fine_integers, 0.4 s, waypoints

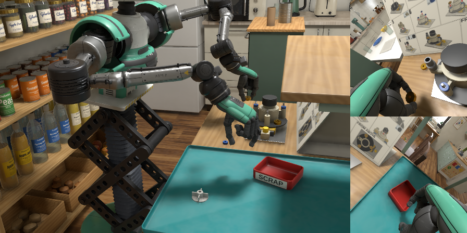R 533 -329 102, 0 -1 -100, 100 5 0, 22, tips 15 21 124, 15 73 125, 6 43 74, -10 40 66, -21 39 60. L 480 77 79, 0 0 -100, -70 -72 0, 9, tips 15 -30 124, 15 -63 125, 7 -45 63, -10 -42 56, -22 -42 51. Base. Camera 685 -1207 558, -33 86 -39, 94 34 -5
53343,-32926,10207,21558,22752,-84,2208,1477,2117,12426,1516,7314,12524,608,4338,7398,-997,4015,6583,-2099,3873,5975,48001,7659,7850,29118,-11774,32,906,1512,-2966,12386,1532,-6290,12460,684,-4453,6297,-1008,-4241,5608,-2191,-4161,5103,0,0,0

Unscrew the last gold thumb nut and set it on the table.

53356,-32936,10237,21609,22655,-35,2176,1467,2134,12424,1520,7385,12545,595,4421,7365,-1004,4020,6570,-2071,3862,5980,47613,8261,3192,26860,-16198,103,0,1731,-4574,11911,1735,-5037,12041,683,-4455,6290,-1053,-4191,5658,-2126,-4067,5170,-1,20,0
